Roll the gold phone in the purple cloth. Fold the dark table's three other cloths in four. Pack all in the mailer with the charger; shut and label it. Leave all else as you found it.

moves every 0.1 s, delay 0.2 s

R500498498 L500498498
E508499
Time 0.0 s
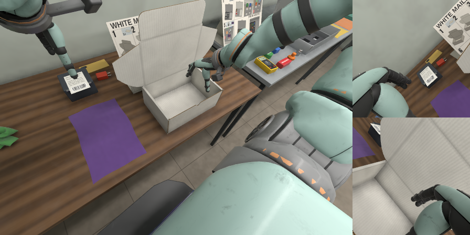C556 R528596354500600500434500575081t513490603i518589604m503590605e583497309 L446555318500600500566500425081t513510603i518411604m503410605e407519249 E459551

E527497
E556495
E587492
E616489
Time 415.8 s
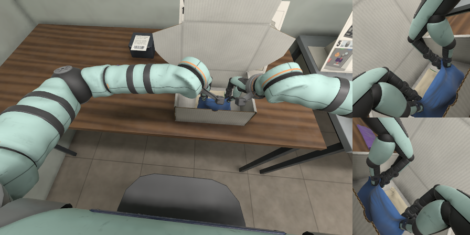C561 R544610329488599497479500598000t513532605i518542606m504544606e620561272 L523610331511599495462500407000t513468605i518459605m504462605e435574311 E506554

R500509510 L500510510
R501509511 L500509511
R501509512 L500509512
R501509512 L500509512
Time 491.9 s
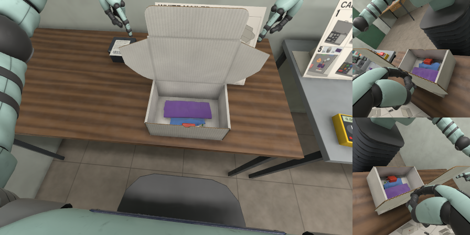C561 R569567357509600504407510463000t528565580i524592602m505534554e593542297 L456567366491600505414490551000t528434579i524408602m505467554e419542313 E506554

R500499498500500500500
R500499498
hold
Lt500502502i500500501
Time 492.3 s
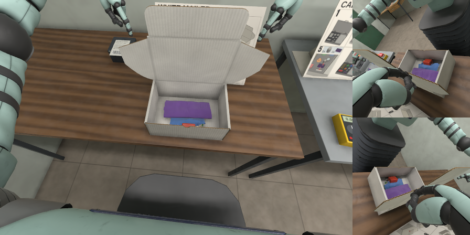C561 R569567357509599504408510463000t528565580i524592602m505534554e593541297 L456567366491600505414490551000t528434579i524408602m505467554e419542313 E506554

Lt499513514i498501501m500501510
Lt495536525i496502502m499491534
Lt489558524i494503502m499465548
Lt488563513m498445541
Lt489547501m499451521
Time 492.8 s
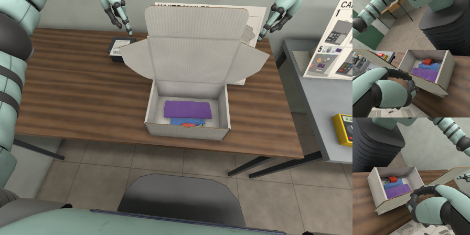C561 R569567357509599504408510463000t528565580i524592602m505534554e593541297 L456567366491600505414490551003t526453597i522408603m505467574e419542313 E506554

Lt493527496m500472504
Lm500488499
hold
Rt500499502m500500501
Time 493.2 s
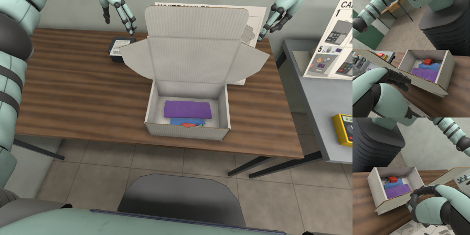C561 R569567357509599504408510463000t528565580i524592602m505534554e593541297 L456567366491600505414490551081t514508604i518410604m503414606e419542313 E506554

Rt499487513i498499501m500499510
Rt494460526i496498502m499509534
Rt490437524i494497503m499535548
Rt488437513m498555541
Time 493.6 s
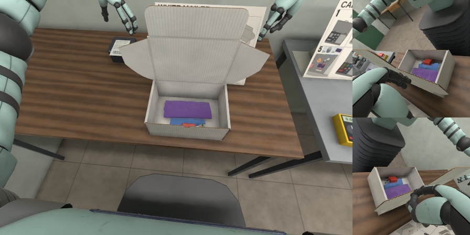C561 R569567357509599504408510463000t528560586i523592602m505532559e593541297 L456567366491600505414490551081t513511603i518410604m503410605e419542313 E506554

Rt489455500m499549521
Rm500527504
Rm500512499
Rm500505499
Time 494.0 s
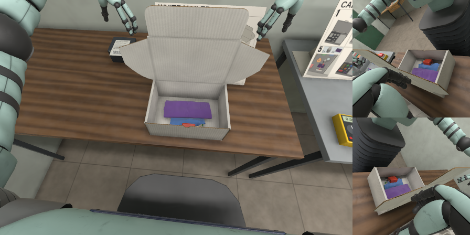C561 R569567357509599504408510463077t515495605i518588605m503583606e593541297 L456567366491600505414490551081t513511603i518410604m503410605e419542313 E506554

R498498496t499507501i500495501m500495500 L502498496t500490501i500506501m500506500
R494498493t499511501i500489501m500489500 L505498492i500511501m500511500
R489497488t500513501i500489500m500488500 L509497486t500491501i500512501m500512500
R483496482500500501500t500504500i500494499m500495500 L514496480t500493500i500505500m500506500
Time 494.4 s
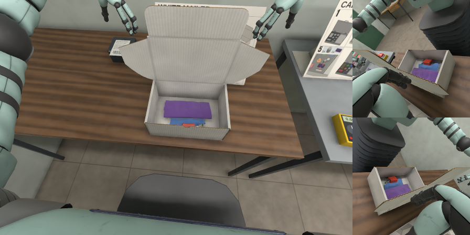C561 R568567356509599504408510463079t513494604i518584606m503586606e594542297 L456567365491600505414490551080t513506604i518414605m503413605e418543312 E506554

R482496479t500503500i500501499m500496500 L516496477500500499500t500495500i500505500m500505500
R483496481t499500500i500502500m500499500 L515497478t500494500m500502500
R485497485499501501500t500510500i500495500m500496499 L512498482499500499500t500484500i500511500m500506500
R489498489t500501500i500499500m500498500 L508499487t500497500i500501500m500501500
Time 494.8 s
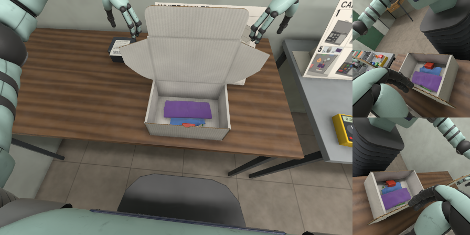C561 R561566349509599504408510463062t513502605i518577606m503577606e599545294 L462566357492599505414490551062t513498604i518423605m503423605e413546311 E506554

R493501492499500502500t501506500i500496500m500497500 L505501492499500498500t500502500m500501500
R497505496499500502500t500497499i500501499m500500501 L502505496499500498500
R499507498499500502500m500501500 L501507497499500498500
R500508498t500497500i500501500m500501500 L501507498
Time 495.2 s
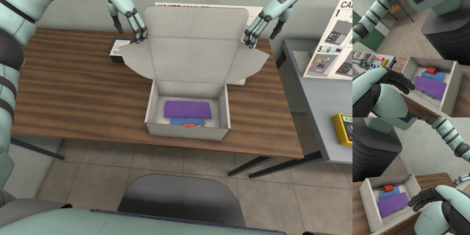C561 R557567345507600503407508463055t513507605i518574606m503574605e601547293 L466567353493600504414492551054t513493604i518426605m503425605e411548310 E506554

R500506498500500501500 L500506499
R500502499
hold
hold
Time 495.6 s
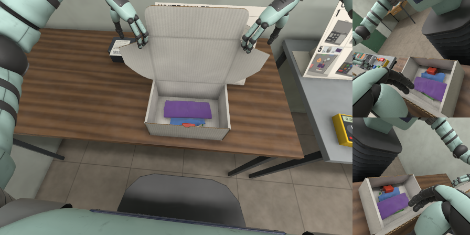C561 R557570345506600502407506463058t513504605i518575605m503575605e601549293 L466570352495600504414493551057t513495604i518426605m503425605e411550310 E506554

hold
R500501498 L499502498499500499500
R500505497 L499505497
R500511497499500501500 L500510497499499499500
R500515498 L500516498
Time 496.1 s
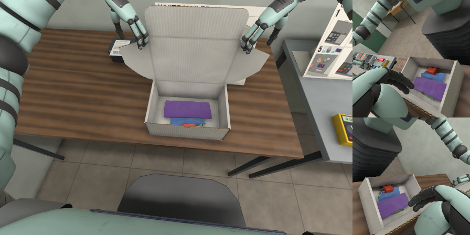C561 R557571345506600502407506463058t513504605i518574606m503575605e602551292 L466571352495600503414495551057t513495604i518426605m503425605e411551309 E506554

R500517499500501502500 L499518499500499499500
R500516499 L500517499499499499500
R500512499500501501500 L500512498499499499500
R500508499 L500507498
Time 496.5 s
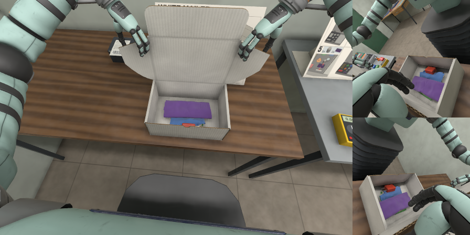C561 R557578345503600501407504464058t513504605i518574606m503575605e602556291 L466578352497600502413496550058t513496604i518426605m503425605e410557308 E506554

hold
L500499499
hold
hold
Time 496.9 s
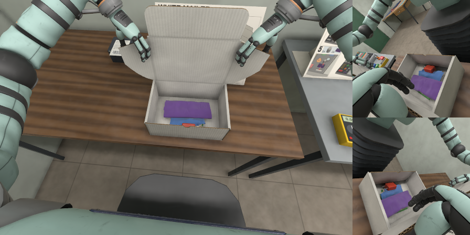C561 R557582345503600501407503465058t513504605i518574606m503575605e602558291 L466582352497600501413497549058t513496604i518426605m503425605e410558308 E506554

R500499499499501500500 L500499499500499500500
R500499499499503500500 L500499499500497500500
R499499500500505501500 L501499500501495499500
R499499500500507501500 L501499500501493499500
R499499499500509500500 L501499498500492500500
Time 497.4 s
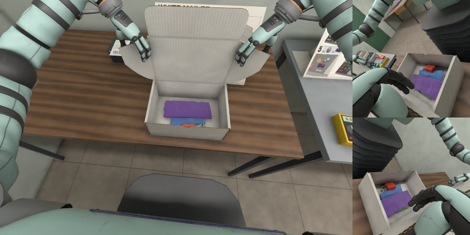C561 R557582345503600500405503468058t513504605i518574606m503575605e602558291 L466582352497600501411497546058t513496604i518426605m503425605e409559307 E506554

R499499497500509500500 L501499497500491500500
R499498496500509500500 L501498497500491499500
R499498495500509500500 L500498496500491499500
R498498495500509500500 L500499494500491500500
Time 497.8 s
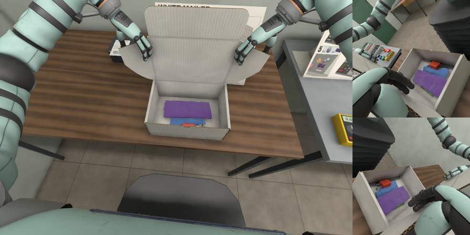C561 R556582345502600500402502480058t512504605i518574606m503575605e605560288 L467582352498600501406498535058t512496604i518426605m503425605e407561306 E506554

R498499494500509500500t501503500i500498500m500499500 L501499494500491500500
R498499494500510500500t501508500i500495500m500497500 L500499494500490500500
R498498495500510500500t501513500i500492500m500495500 L500498494500490500500
R498498495500509500500t501511500i500494500 L501498495500491500500
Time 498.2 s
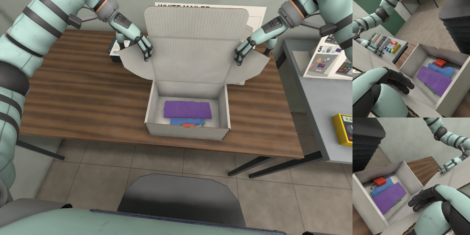C561 R555582343502600500400502496056t512505605i518573606m504574605e608561285 L467582350498600501402498519059t512497604i518426605m503425605e403562303 E506554

R498499496500509500500t502505500i500499500m500499500 L502499495500491500500t502499501
R498499496500510501500t502500500i500503500m500501500 L502499495500490500500t503499501
R498499495500510501500t502498500i500504500m500502500 L502498495500490500500t503498501
R498499496500509500500t502497500i500504500 L502498496500491500500m500501500
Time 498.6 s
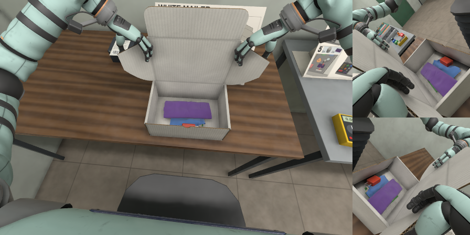C561 R555582342502600500400502508046t511511605i518568606m504571605e611562283 L467582348498600501400498507059t511497604i518426605m503425605e400563301 E506554

R498499496500509500500t502497500m500502500 L502499496500491500500t502496500i500503500m500502500
R498499496500510500500t502497500i500502500 L503499496500490500500t501489500i500508500m500504500
R498498496500510500500 L503498496500490500500t502481499i499513500m500506500e498504498
R497498496500510500500t503498500i500501500 L502499496499490500500t502484499i500508500
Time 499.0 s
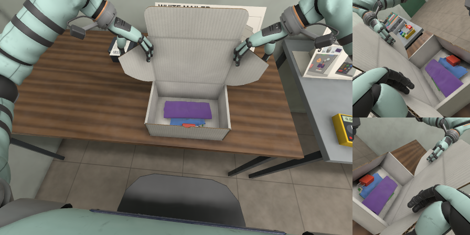C561 R554582340502600500403502522051t510509605i518572606m504573605e613563280 L468582347498600501400498493057t512496605i518427605m504426605e397563300 E506554

R497499497499510500500t503498500 L502499496499491500500t502492499i500501500m500502500
R497499497499509500500i500501500 L502499496500491500500t501501500i500496500m500499500
R497498496500509500500 L503499496500490500500t501505500i500494500m500498500
R497498496500509500500 L503498496500491499500t502506500i500495500m500498500
